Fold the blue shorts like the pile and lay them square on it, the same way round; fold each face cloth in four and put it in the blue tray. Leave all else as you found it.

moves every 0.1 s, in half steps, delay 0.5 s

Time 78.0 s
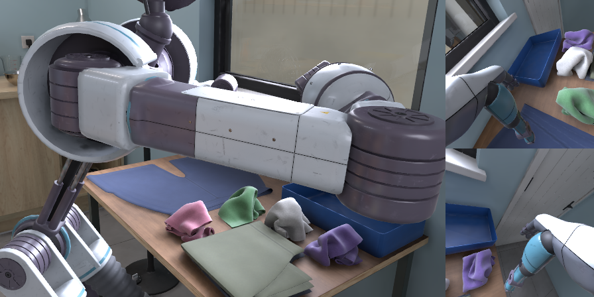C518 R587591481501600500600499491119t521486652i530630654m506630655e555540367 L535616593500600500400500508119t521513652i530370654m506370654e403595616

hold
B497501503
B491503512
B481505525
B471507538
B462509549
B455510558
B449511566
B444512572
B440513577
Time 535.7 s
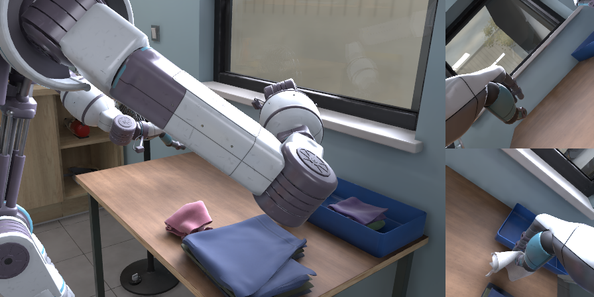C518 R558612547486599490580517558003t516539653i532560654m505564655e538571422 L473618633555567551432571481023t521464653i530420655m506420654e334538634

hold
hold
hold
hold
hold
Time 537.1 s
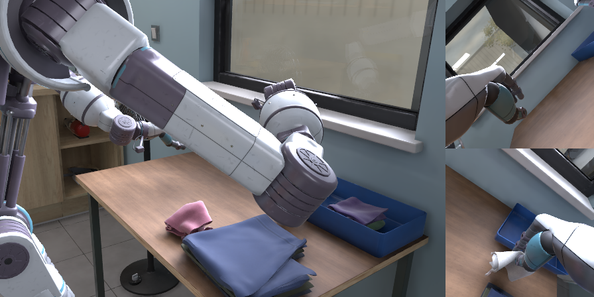C518 R558612547487599490580517558003t516539653i532560654m505564655e538571422 L473618633555566551432571481023t521464653i530420655m506420654e334538634

R504502502501502502500
R506504506499502503500
R507506508
R508504509498502501500
R508506507
R508506507499502503500
R507506505499502503500
R508504507
R508504507498502501500
R508504509e504494511
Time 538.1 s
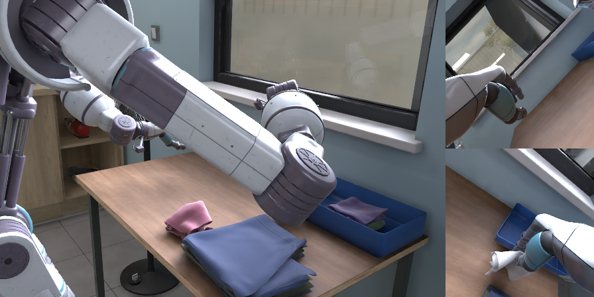C518 R560613549485598489580518557003t516538653i532560654m505564655e538572424 L473618633555567551432571481023t521464653i530420655m506420654e334538634

R508504509498502501500
R508506507
R507508505499502503500
R508506507
R509504508498502501500
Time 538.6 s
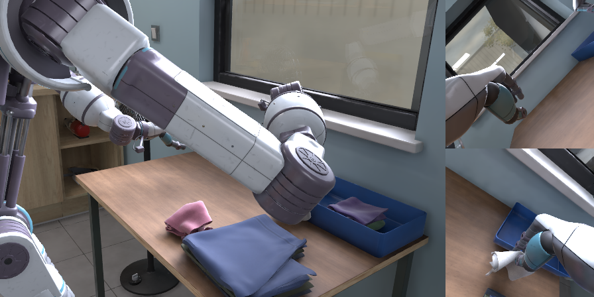C518 R562615550483598489581520556003t516538653i532560654m505563655e538572427 L473618633555566551432571481023t521464653i530420655m506420654e334538634

R508506507498504501500
R508504507
R508504507499502503500t508533489
R508506507
R508506507
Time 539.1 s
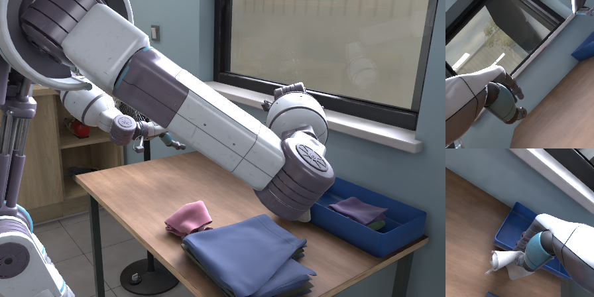C518 R564616552482598488581522555003t516538653i532560654m505563655e538572429 L473618633555566551432571481023t521464653i530420655m506420654e334538634

R507506505498502501500
R508506507
R508506507499502503500
R508504507
R508504507498502501500
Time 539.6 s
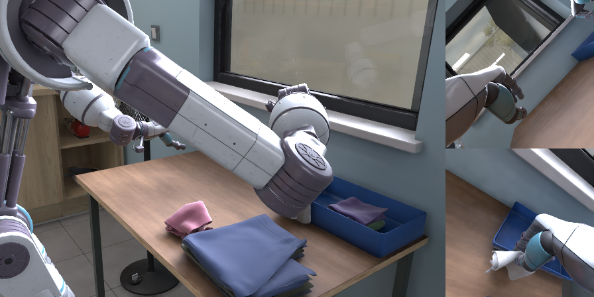C518 R566618554480597487582524553003t516538653i532560654m505564655e539572432 L473618633555566551432571481023t521464653i530420655m506420654e334538634

R508506507m502488495
R508506507498502501500
R510506506m501488494
R510504506
R507504505501502502500m501488494
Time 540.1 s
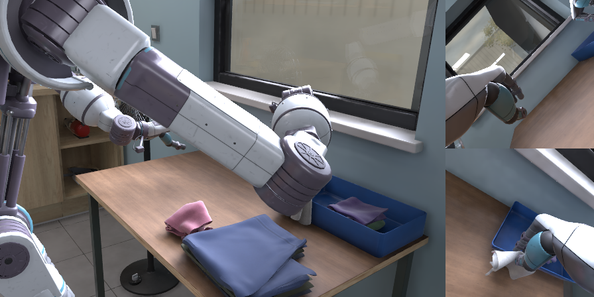C518 R568619556478597487582526552003t516539653i532560654m505564655e539572435 L473618633555567551432571481023t521464653i530420655m506420654e334538634

R507506505499502503500m502488494
R508508507
R509506508
R508506507498502501500
R509506504
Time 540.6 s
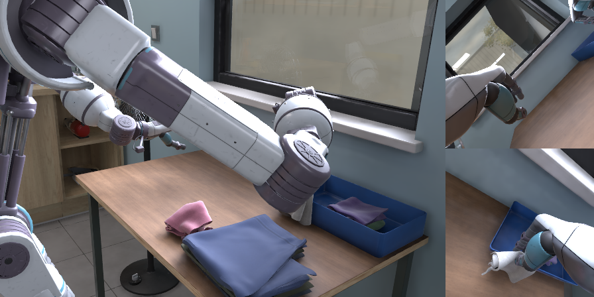C518 R571621557477596486582527550003t516538653i532560654m505563655e539572438 L473618633555567551432571481023t521464653i530420655m506420654e334538634

R509506504
R510504506501500502500
R508504507
R508504507498502501500
R508506507498502501500
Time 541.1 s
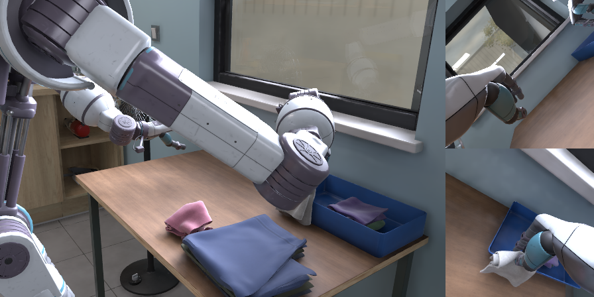C518 R573622559475596485582529549003t516538653i532560654m505563655e539572441 L473618633555567551432571481023t521464653i530420655m506420654e334538634

R508506507
R508506507499502503500
R510506506
R510506506
R508506507
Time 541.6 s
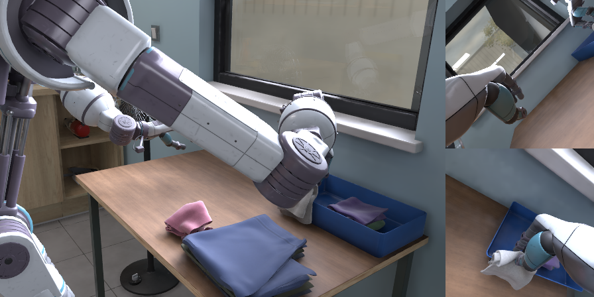C518 R575624560474595485582530548003t516538653i532560654m505563655e539572443 L473618633555566551432571481023t521464653i530420655m506420654e334538634

R508506507498502501500
R507506505
R507506505
R510506506
R510506506499502503500
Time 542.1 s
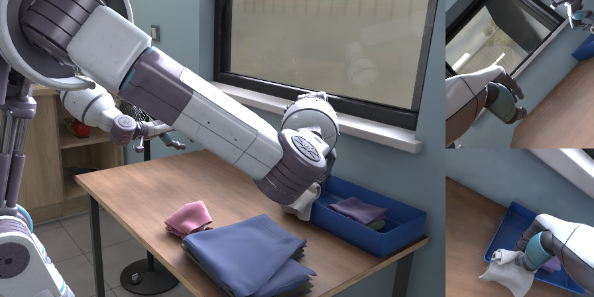C518 R577625562472595485582532547003t516538653i532560654m505563655e539572446 L473618633555566551432571481023t521464653i530420655m506420654e334538634

R508506507
R508506507
R508506507
R508506507498500501500e505494509
R508506507e506492510
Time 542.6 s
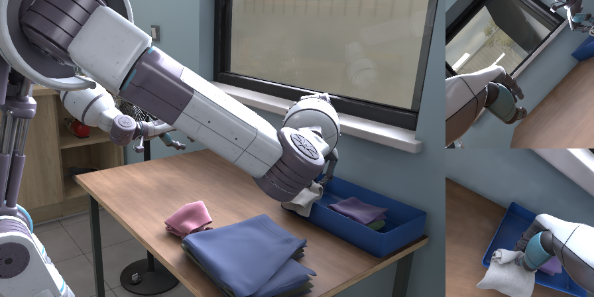C518 R579627564471595484582533546003t516538653i532560654m505563655e539572449 L473618633555567551432571481023t521464653i530420655m506420654e334538634

R508506507
R508504507
R509506504
R509506504499500503500
R507506505
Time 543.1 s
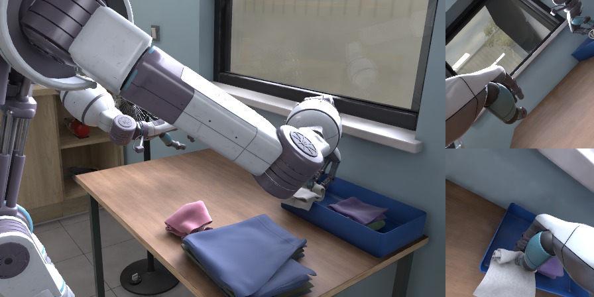C518 R582628565470594484582534545003t516538653i532560654m505563655e539571452 L473618633555566551432571481023t521464653i530420655m506420654e334538634

R508506507
R507506508
hold
R503502501
hold
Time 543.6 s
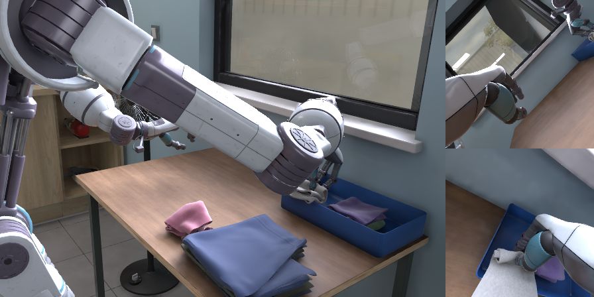C518 R584630567469593483582536545003t516538653i532560654m505563655e539571455 L473618633555566551432571481023t521464653i530420655m506420654e334538634

hold
hold
hold
R501500502
R504504502
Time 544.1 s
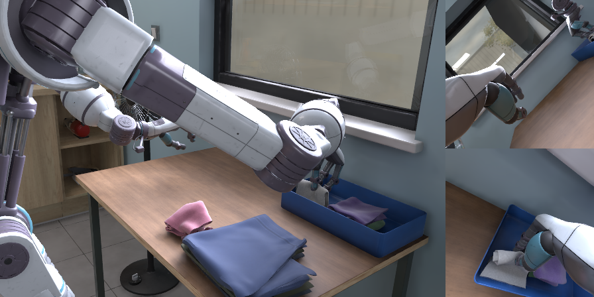C518 R585631568468593483582536545003t516538653i532560654m505563655e539570457 L473618633555566551432571481023t521464653i530420655m506420654e334538634

R507506505499500503500
R508508507
R508506507498502501500
R507508505498502501500
R507508505498500501500
R507508505499500503500
R507508505499500503500
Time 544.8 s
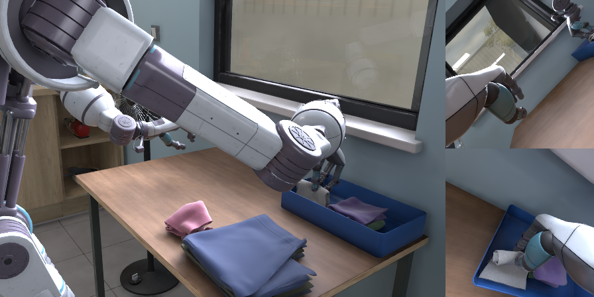C518 R586632568468593483581537545003t516538653i532560654m505563655e539570458 L473618633555566551432571481023t521464653i530420655m506420654e334538634

R509508504498500501500
R507506505498500501500
R507506505498500501500
R507508505498500501500
R507508505498500501500
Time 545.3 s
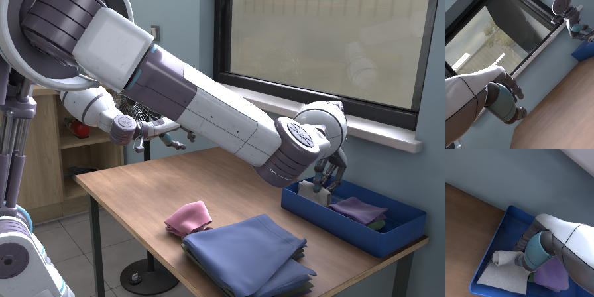C518 R588634570466592482581538544003t516538653i532560654m505563655e538570462 L473618633555566551432571481023t521464653i530420655m506420654e334538634

R508508507499500503500
R508508507
R507510505499500503500
R506508503
R507508505498500501500
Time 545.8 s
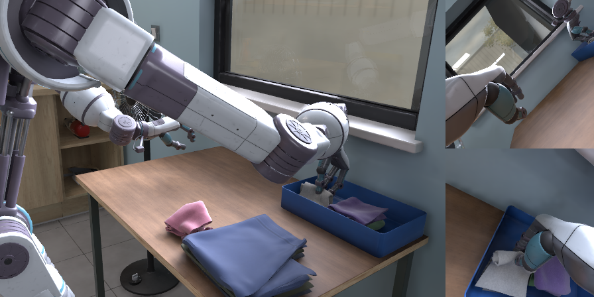C518 R590636571465592480580540544003t516538653i532560654m505563655e538569466 L473618633555566551432571481023t521464653i530420655m506420654e334538634

R507508505498500501500
R507508505
R507508505498500501500
R507508505
R506508506499500503500
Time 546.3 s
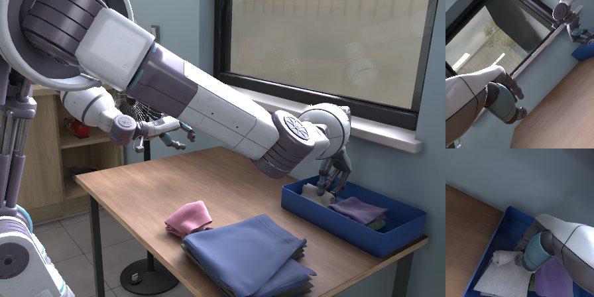C518 R592638572463591480579542544003t516538653i532560654m505563655e537568470 L473618633555567551432571481023t521464653i530420655m506420654e334538634

R506510503499498503500
R506510506
R506510506498500501500
R506510503
R506510503498500501500
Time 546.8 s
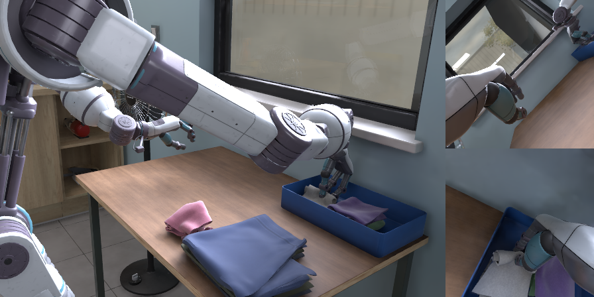C518 R594640574462590478579544543003t516538653i532560654m505563655e537567474 L473618633555566551432571481023t521464653i530420655m506420654e334538634

R505508504499498503500
hold
R503500501500500500500
hold
hold
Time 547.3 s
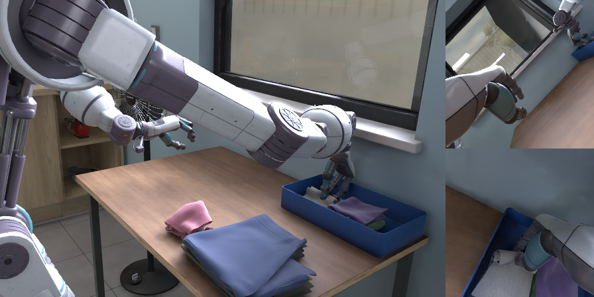C518 R595643575460589477578546543003t516538653i532560654m505563655e536566479 L473618633555566551432571481023t521464653i530420655m506420654e334538634

Rt508532489i497484492m502489494
Rt507522494i498494497m501498497
Rt506506498i499511501m500508501
Rt505497500i500517501m500519502
Rt505495500i499518500m500514499
Rt503494501i499514499m501510498
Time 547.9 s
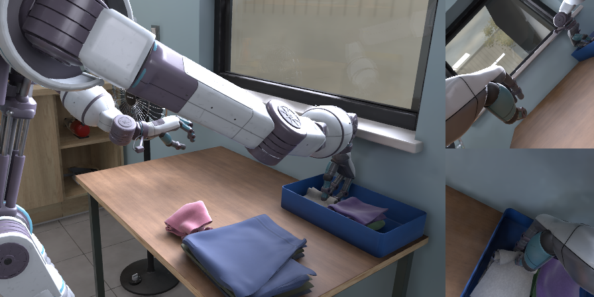C518 R596644575459588477577547544003t516538653i532560654m505563655e535565482 L473618633555566551432571481023t521464653i530420655m506420654e334538634

Rt501497500i500505499m501506497
Rt500499500i500499500
hold
Rt500501500m500500501
Rt500501500
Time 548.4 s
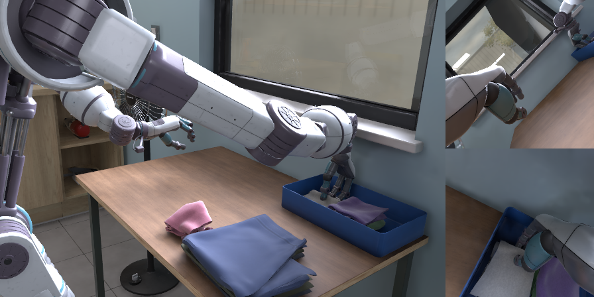C518 R596644575459588477577547544020t521537653i530577655m505579656e535565481 L473618633555566551432571481023t521464653i530420655m506420654e334538634

Rm500499501
Rm500498501
hold
Rm500498500
hold
hold
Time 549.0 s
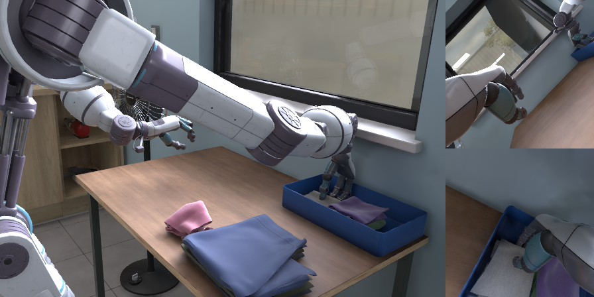C518 R596644575459588477577547544027t522535653i529581655m506584654e535565481 L473618633555566551432571481023t521464653i530420655m506420654e334538634

R500500500501500497500
R501498502503500494500
R501496502507500489500
R501494502508500486500
R500492500509498483500
R500486500511498482500
R497476499511498482500e510508448
R495470498510498485500
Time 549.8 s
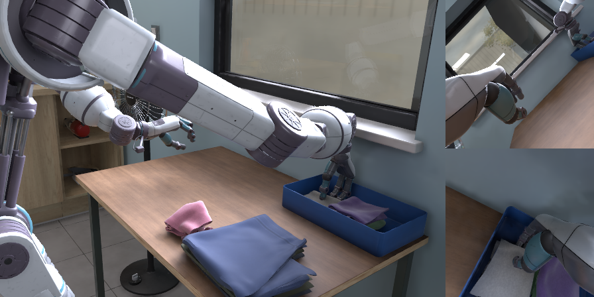C518 R597644576462590478578544544025t522535653i529581655m506581655e535566480 L473618633555567551432571481023t521464653i530420655m506420654e334538634

R496464498510498485500
R495464498510498485500
R495464496507496489500
R495464496505496493500
R493464495504496495500
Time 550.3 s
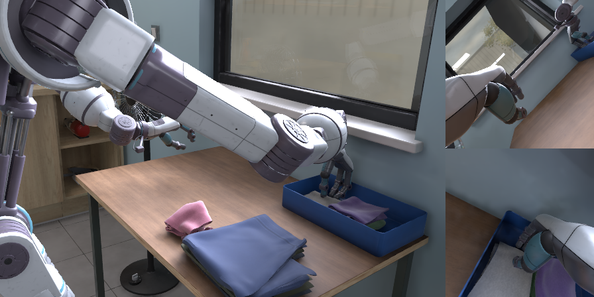C518 R597640576477596486583527549025t522535653i529581655m506581655e537570468 L473618633555566551432571481023t521464653i530420655m506420654e334538634

R490464494504496495500
R488464491504496495500
R485466490504494495500
R484468488504494495500
R484470488502496496500e508492470
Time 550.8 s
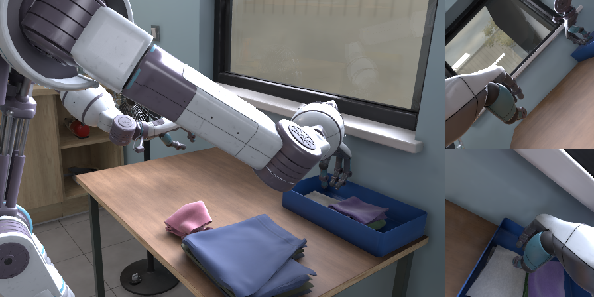C518 R596630576488599492584514552025t522535653i529581655m506581655e539570458 L473618633555566551432571481023t521464653i530420655m506420654e334538634

R484472488502496496500
R484476488502496496500
R486480492502498496500
R491486492501498497500
R494492497
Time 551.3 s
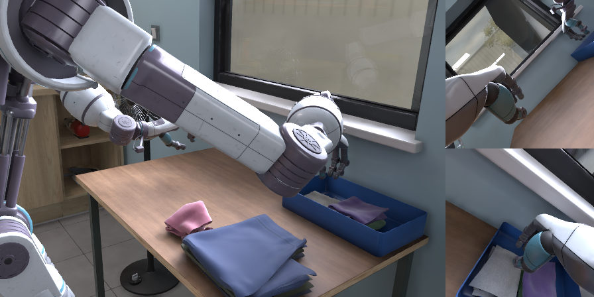C518 R593621573494600496582507557025t522535653i529581655m506581655e540570450 L473618633555566551432571481023t521464653i530420655m506420654e334538634

hold
hold
hold
R488492491502494499500t500498500i500502500m500502500
R475484480503488498500t500494500i500505500m500505500
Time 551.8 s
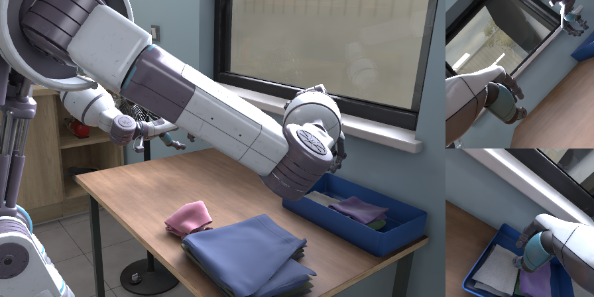C518 R589615571497600498581503559025t522535653i529581655m506581655e541569444 L473618633555566551432571481023t521464653i530420655m506420654e334538634

R462474466503482498500t500492500i500508500m500507500
R454468459505478497500
R446462453505474497500i500503500e503482420
R439462449505470497500e502478414
R435462447507466496500e498474411
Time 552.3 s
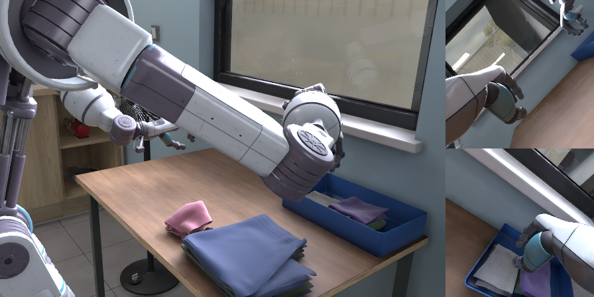C518 R588614570498600498579503561028t522534653i529582655m506582654e541569443 L473618633555567551432571481023t521464653i530420655m506420654e334538634

R434470445508466498500
R437474446506466499500
R440480447506466499500
R441490448509466500500
R443496448512466500500
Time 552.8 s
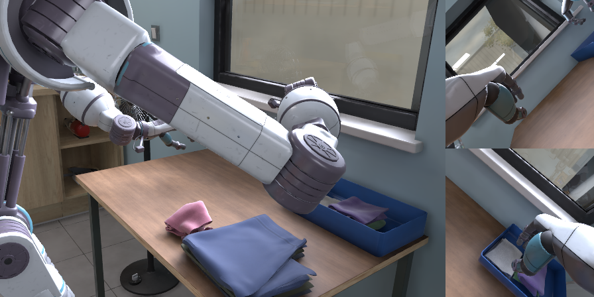C518 R574605558502600503563496577041t522527653i530589655m506589655e542566424 L473618633555566551432571481023t521464653i530420655m506420654e334538634

R447502447512468500500
R452502447513468502500
R453506449513468502500
R455506450513468502500
R456510451513468502500
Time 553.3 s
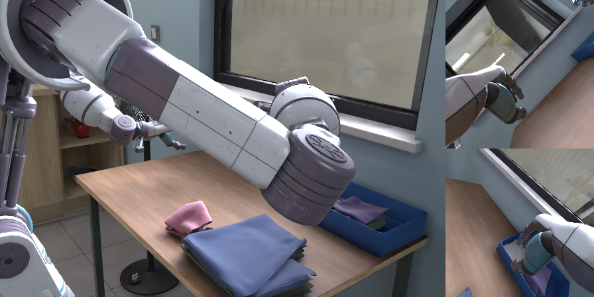C518 R558600545504599511536488592041t522527653i530589655m506589655e539560402 L473618633555566551432571481023t521464653i530420655m506420654e334538634

R456510451514466504500
R454512452514466504500
R454512452513468502500
R452514451513468502500
R450514452514468501500
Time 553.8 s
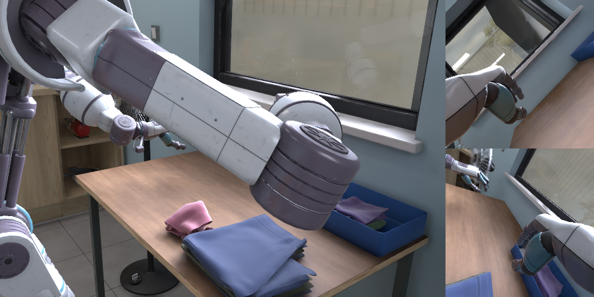C518 R545601532501597522508478597041t522527653i530589655m506589655e533551382 L473618633555566551432571481023t521464653i530420655m506420654e334538634

R446518453516470505500
R443522452518470508500e474496466
R440528451518472511500e473506472
R441534453518472511500e470518476
R442540455518474511500e471524482
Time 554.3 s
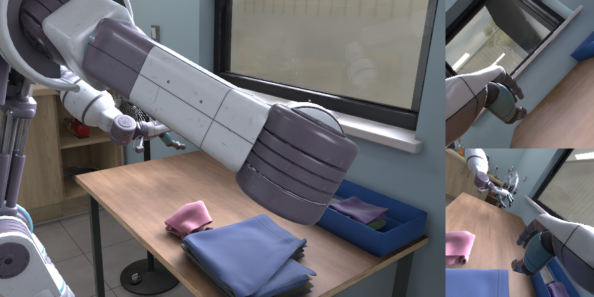C518 R532604520492594533480466592041t522527653i530589655m506589655e528542369 L473618633555566551432571481023t521464653i530420655m506420654e334538634

R450538460517478509500
R459532468513484506500
R471524477508488507500
R484514488
R494506494501496502500
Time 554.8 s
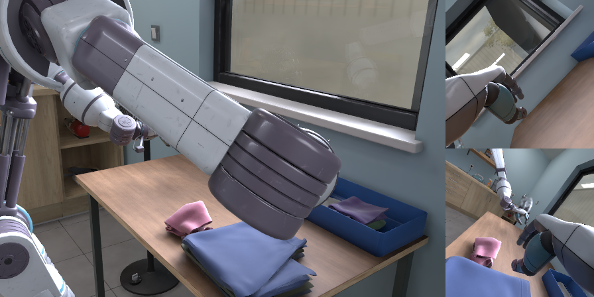C518 R515611508477587544460451577041t522527653i530589655m506589655e520542361 L473618633555566551432571481023t521464653i530420655m506420654e334538634

hold
R500500500
Rt500502500i500498500m500498500
R495500503497500499500t500506500i500495500m500495500
R489502509t500502500i500498500m500499500
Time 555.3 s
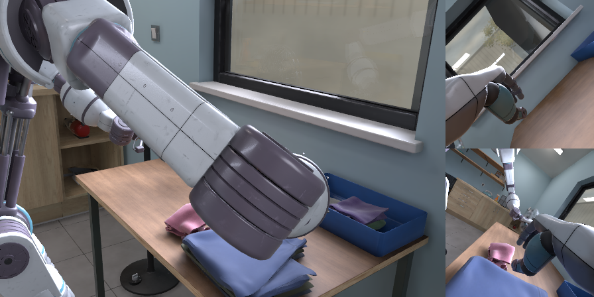C518 R507617501468582548455442568041t522527653i530589655m506589655e516547358 L473618633555566551432571481023t521464653i530420655m506420654e334538634

R483502514496498498500t500504499i500497499m500499499
R479504516496498498500t499500500i500498500m500498500
R475506517495498496500t500501500i500499500m500499500
R471510519495498496500t500504500i500497500m500499500
R472510520494498494500t501510498i500493498m500497499
R471512519493496495500t500499500i501500500m499500500
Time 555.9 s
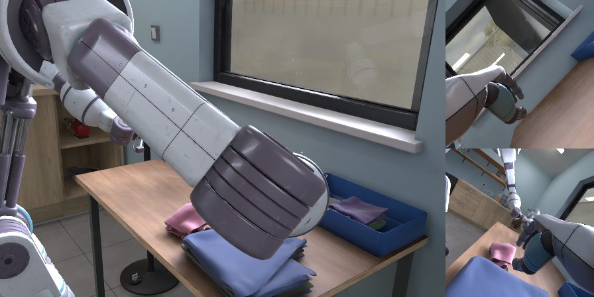C518 R506617502468582547454443568034t522531653i529585655m506585655e516547359 L473618633555566551432571481023t521464653i530420655m506420654e334538634

R473514518493496495500t500497501i500503501m500500501
R473518518493496495500t499495501m500500501
R475520517493496495500e515512522
R477520516493496495500
R481522515492498493500
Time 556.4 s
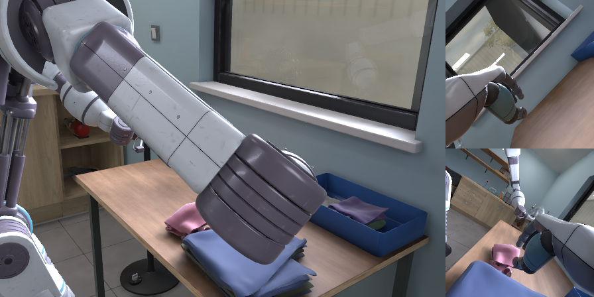C518 R499619506470586543451448570026t522536652i529580654m506584654e517551362 L473618633555566551432571481023t521464653i530420655m506420654e334538634

R482526513492498493500
R484530509494498497500
R488532507496498498500
R493534504496500498500
R493534504496500498500
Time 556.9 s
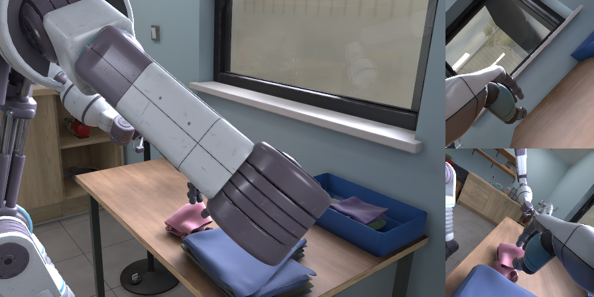C518 R493624511473589535446455571030t521533653i529583655m506583655e520555368 L473618633555567551432571481023t521464653i530420655m506420654e334538634

R493532504
R495528503
R498522504503500501500
R499516503
hold
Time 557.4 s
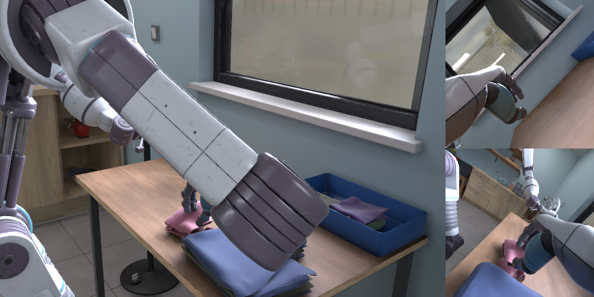C518 R489632513476592530443461573030t521533653i529583655m506583655e521560372 L473618633555567551432571481023t521464653i530420655m506420654e334538634

R500504500
hold
hold
hold
R499500498501500502500
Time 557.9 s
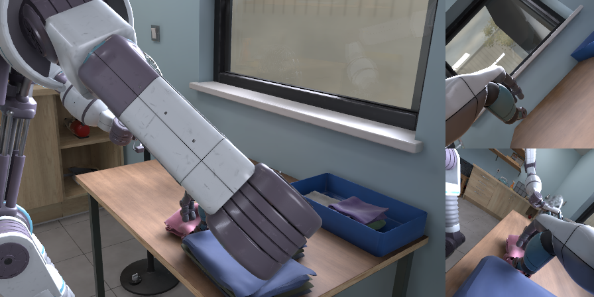C518 R488639514476592530443461573030t521533653i529583655m506583655e520564374 L473618633555567551432571481023t521464653i530420655m506420654e334538634

R498500497504500502500
R497502495507500505500
R496504493508500507500
R496504493508498507500
R497504495509498508500
R498504497511498507500
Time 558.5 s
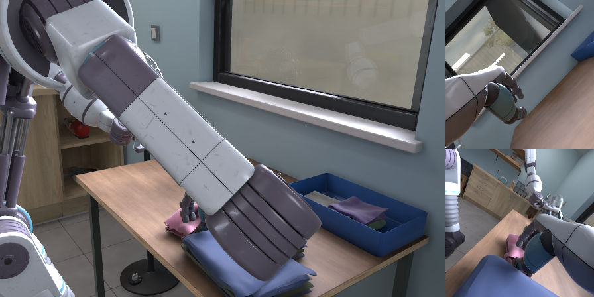C518 R488639514475592531443461573030t521533653i529583655m506583655e519564374 L473618633555566551432571481023t521464653i530420655m506420654e334538634

R497504499511500507500e486512496
R497504502511500507500
R496504505509500508500
R494504506510500510500
R497500506509500508500
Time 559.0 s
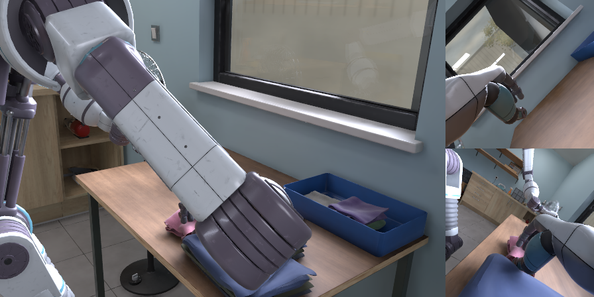C518 R487640513470588537445452569030t521533653i529583655m506583655e516567372 L473618633555566551432571481023t521464653i530420655m506420654e334538634

R496502505509500508500
R497500506508500507500
R498502504507500505500
R498498504506500503500
hold
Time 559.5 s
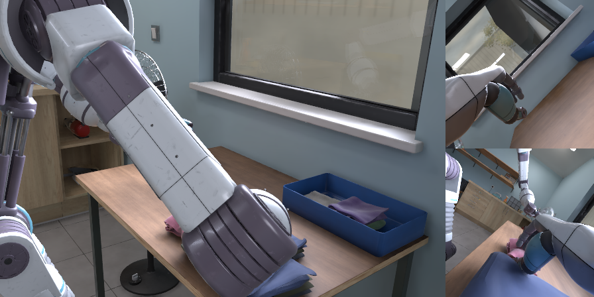C518 R486640514463581545449442563030t521533653i529583655m506583655e512571371 L473618633555567551432571481023t521464653i530420655m506420654e334538634

hold
hold
R500498500
R500496500
R501492502501500502500
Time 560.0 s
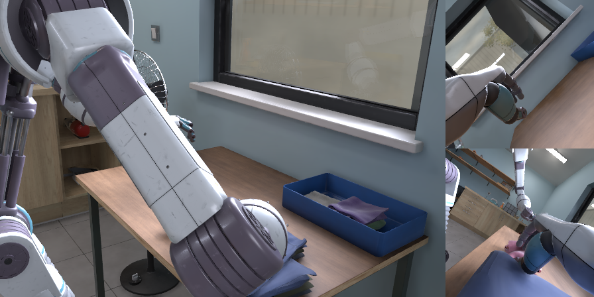C518 R485640515459576551452435559030t521533653i529583655m506583655e508575372 L473618633555566551432571481023t521464653i530420655m506420654e334538634

R499490503
R498488501501500502500
R498486501
R499486503
R499486503
R499488503501500502500
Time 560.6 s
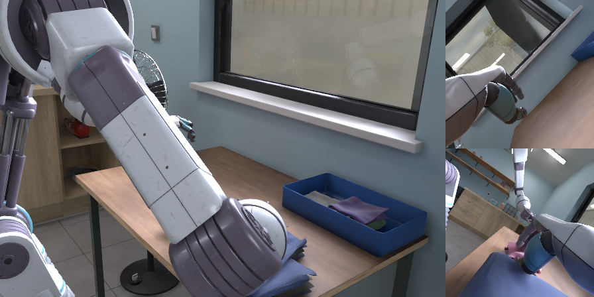C518 R485639515459575551453434559030t521533653i529583655m506583655e508575371 L473618633555566551432571481023t521464653i530420655m506420654e334538634

R499488503e506492499
R498488504
R498488504
R497492502
R499494503
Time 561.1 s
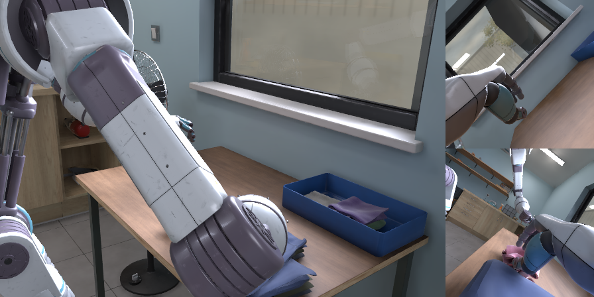C518 R484636516458575551453434558030t521533653i529583655m506583655e508574371 L473618633555566551432571481023t521464653i530420655m506420654e334538634

hold
hold
R500500500
hold
Rt500502500i500498500m500498500
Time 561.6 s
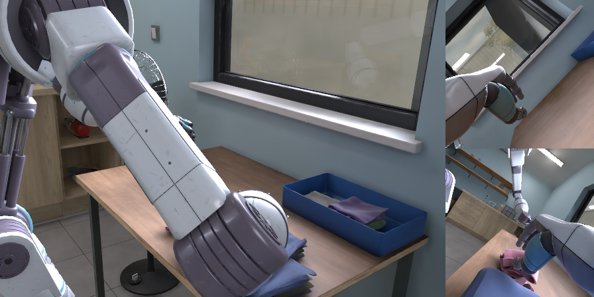C518 R484633517457574552454433558030t521533653i529583655m506583655e509573371 L473618633555567551432571481023t521464653i530420655m506420654e334538634

R499500498501500497500t500505500i500494500m500495500
R500502496499502494500
R499504494498502492500t500501500i500498500m500499500
R499506494497502490500t500505499i500497499m500498499
R497506495496504489500t500502500i500499500m500499500
R497508495495504487500i500497500m500498500
R497508495495504487500t501504499i500495499m500497499
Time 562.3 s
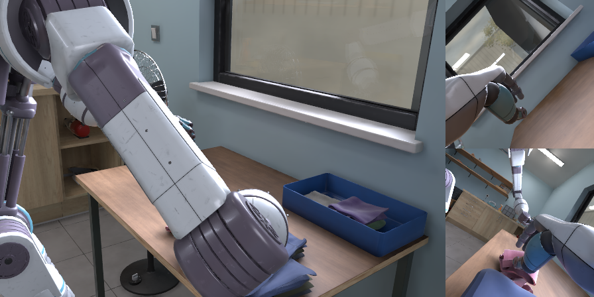C518 R484632517458575552453433558024t521536653i529579655m506580655e510573371 L473618633555566551432571481023t521464653i530420655m506420654e334538634

R495508496495504487500t500499500i500501500m499500500
R496508498497504486500m500501500
R495508498497504486500
R496510500496504484500
R495508503496502484500
